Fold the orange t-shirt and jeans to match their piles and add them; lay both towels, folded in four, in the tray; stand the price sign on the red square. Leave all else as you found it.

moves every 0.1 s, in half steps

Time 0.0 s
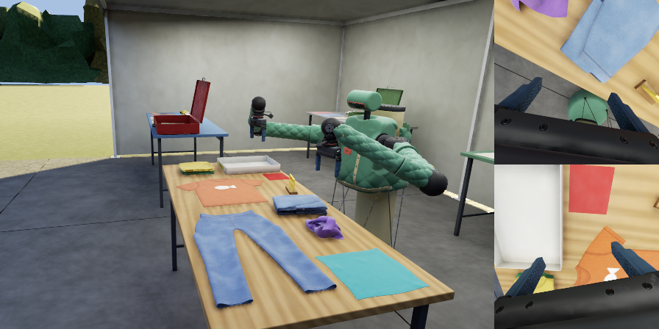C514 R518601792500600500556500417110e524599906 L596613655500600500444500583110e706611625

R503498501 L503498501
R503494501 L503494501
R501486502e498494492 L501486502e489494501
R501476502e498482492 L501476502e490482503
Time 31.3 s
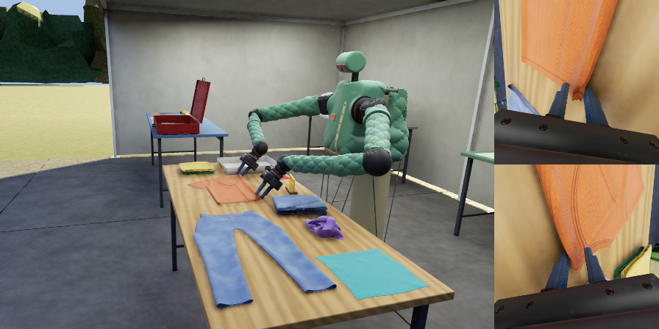C514 R490654776439577481427436477027e520578908 L518654685439577481573564523026e636584606

R536474512 L536472512e510492494
R539466512 L540466514
R531458510502500495500 L529458511502500495500
R517454506503500489500 L517456506503500489500
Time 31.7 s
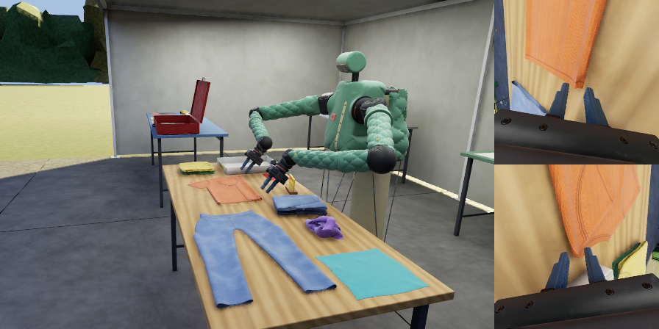C514 R497646779441579481425438476027e521576911 L525647687441578481575562524026e640581605

R509456504504500486500e491466496 L509456504504500486500
R506456503504500486500 L506454503506500485500
R504462502503500489500 L504462502504500486500
R503472501502500492500 L504474502
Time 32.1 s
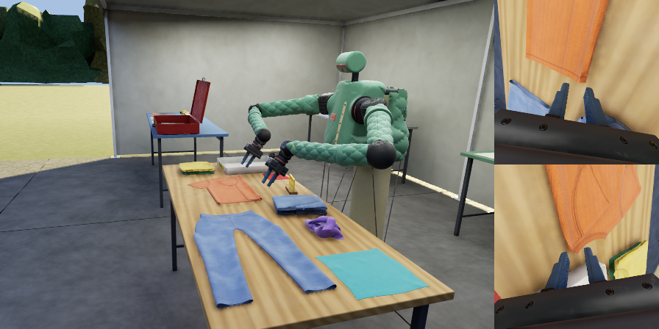C514 R498639779448584483420445475027e520569912 L526639687448584484580554526026e638576604

L501484502500500496500
R503494501
hold
hold
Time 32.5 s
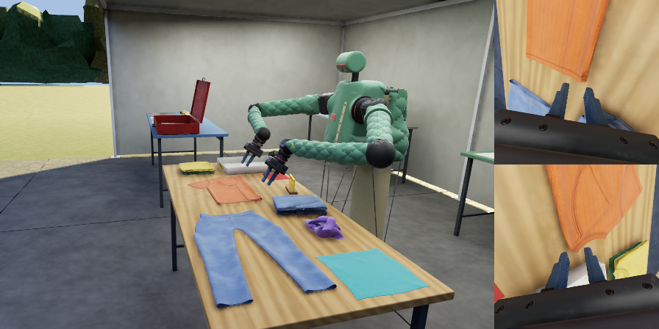C514 R498638779449585484419447474027e519568912 L526638687450585484581553526026e638575604

R481498488502500496500 L490496499501500497500
R458498471503500494500 L475496493503500494503
R435498454503500489500 L461498488504500491500
R423498445504500486503e466490432 L451500486504500486500
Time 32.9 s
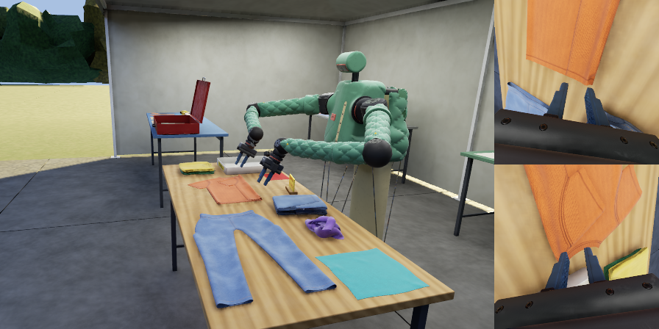C514 R487638771455588486416453473027e516567905 L519638685455588486584547527029e634575605

R421498441504500486500e465486426 L446498487504500486500
R422496443504500486504 L447496484504500486500
R424496447504500486500 L448496486504500486500e450492517
R427496452504500486500 L449496487504500486503
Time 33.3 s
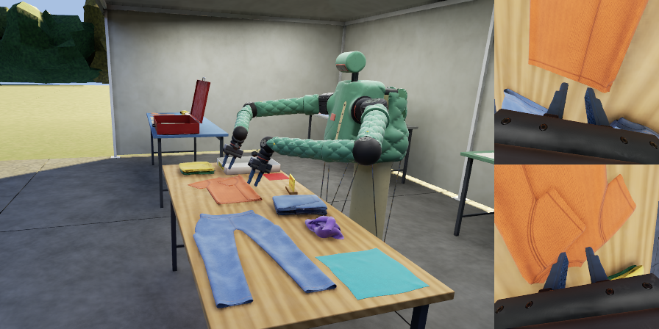C514 R470638758465593489411464472031e509565889 L507638681465593489589537528032e625573607

R429498455504500486500 L449496487504500486500
R430500457504500486503 L450500485504500486500
R432500460504500486500 L448500486504500486500
R434500464502500487500 L449500487504500486500
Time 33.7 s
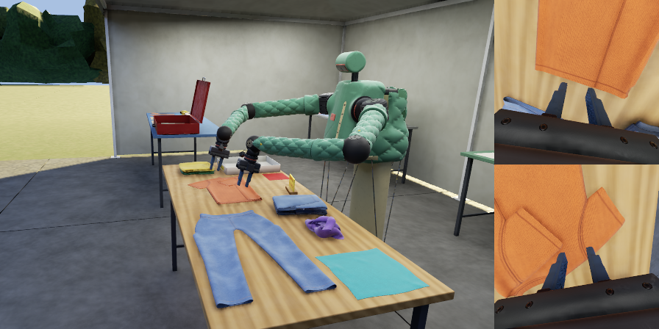C514 R454639748476597492408475471034e505565874 L495639678476597492592526529032e615573612

R437500469503500489500 L452500488504500486500
R439500473505500488500 L452500488504500486504
R440500474504500486500 L451500486504500486500
R443504477504500486503 L451504486504500486500e439504539
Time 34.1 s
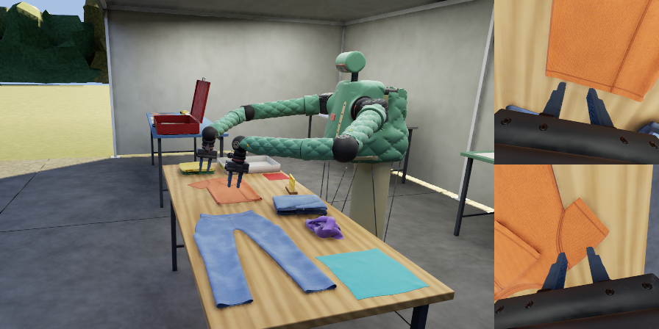C514 R441640742485599495406484470034e503566859 L486640675485599495594516530036e605573617

R445516480504500486500 L451514486504500486500e437506543
R447528484504500486500 L451524486504500486500
R455542489503500489500 L456542488503500489500
R466550492504500491500 L465552490503500489500
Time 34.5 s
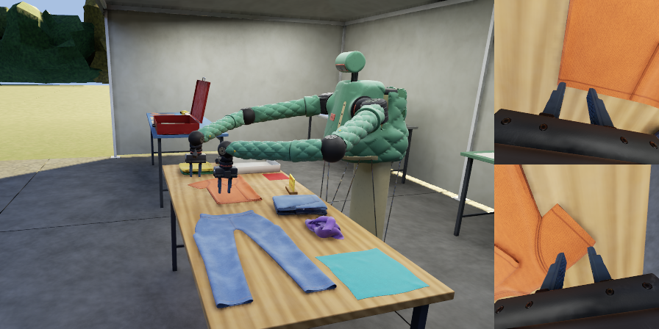C514 R428648738497600499405497470037e503569843 L474648671497600499595503530036e594575625

R476544495503500494500 L474544494502500492500
R485530497501500497500 L483528498
R494514501 L493512499499500498500
L501500502
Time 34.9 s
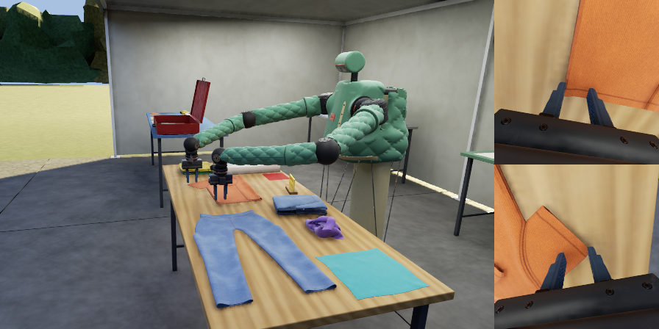C514 R425654737500600500405500470037e504573835 L470654670501600500595499530036e590578629

R502494503500500500500
R501496502
hold
hold
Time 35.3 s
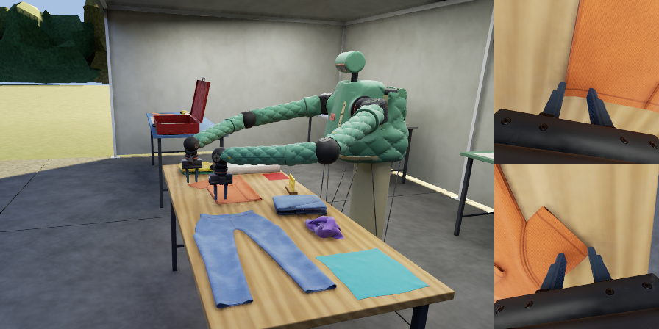C514 R425654737500600500405500470037e504573834 L470654670501600500595499530036e590578629

hold
R503498505 L501498502
R503502505 L503502501
R503506505 L504506502
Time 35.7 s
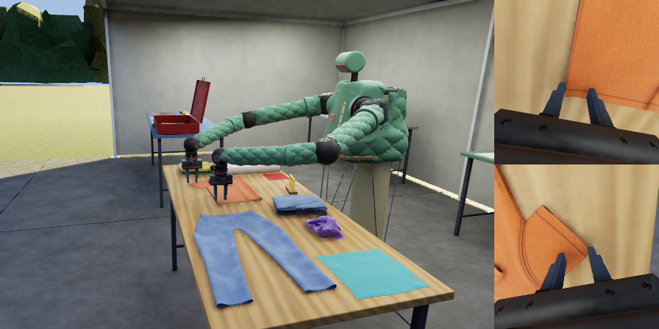C514 R425655737500600500405500470037e504574835 L470655670500600500595499530036e590579630

R503508505 L503508501
R503510505 L501508502
R503510505 L501508502
R503508505 L503506501
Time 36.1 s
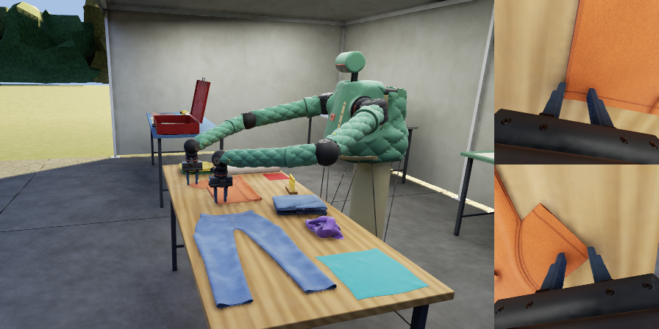C514 R425658738500600500405500470037e505575835 L470658670501600500595499530036e590580630

R503506505 L503506501
R503504505500500500497 L503504501
hold
L501502502
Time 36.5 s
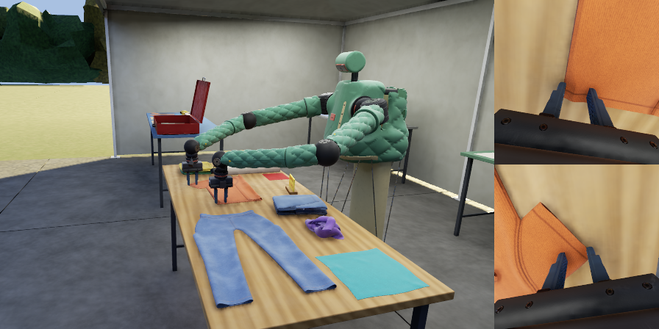C514 R425658738500600500405500470034e505576835 L471658669500600500595500530036e590581630

R502504503
L502502503500500500497
L502502503500500500490
L501502502500500500490
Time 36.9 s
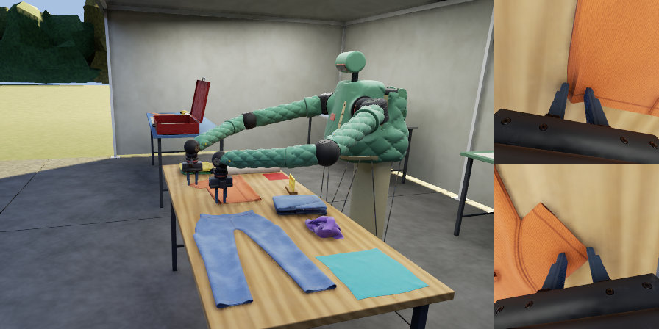C514 R425658738500600500405500470034e505576835 L471659669501600500595499530026e589581630

R504502502500500500503 L501502502500500500509
hold
hold
hold
R502502503500500500497
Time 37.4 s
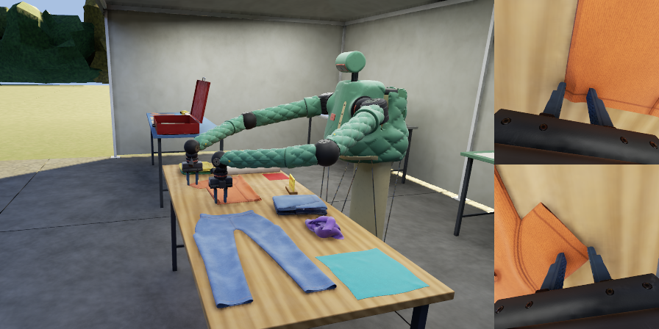C514 R425658738500600500405500470037e505576835 L470659669501600500595499530036e589581630

R502502503500500500495 L504502502499500503496
R505502504
R506502503500500500496 L506502503500500500490
R506504503 L506502503500500500496e488502511
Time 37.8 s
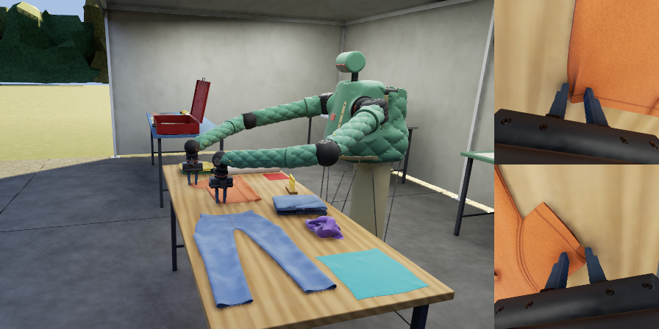C514 R426658738500600500405500470028e505576835 L471658670500600500595500530025e590581630

R506502503500500500496 L506502503500500500497
R509502504 L506502503
R509504504500500500496 L507502505500500500490
L507502505500500500490
